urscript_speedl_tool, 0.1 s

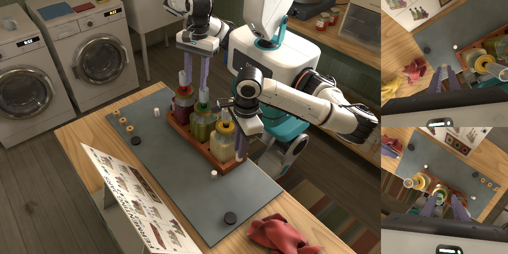R -3 626 811, -6 99 -10, -86 1 52, 45. L 128 711 579, 0 100 0, -29 1 96, 19. Base. Camera 1824, -2 72 69, 100 3 0

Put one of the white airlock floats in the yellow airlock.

speedl(in_tool([-0.057, 0.280, 0.030, 0.00, -0.14, 0.03]), a=5) # right
rq_move(166) # right
speedl(in_tool([-0.019, 0.199, -0.193, 0.00, 0.00, 0.00]), a=5) # left
rq_move(255) # left
set_base([0.000, 0.000, 0.00])
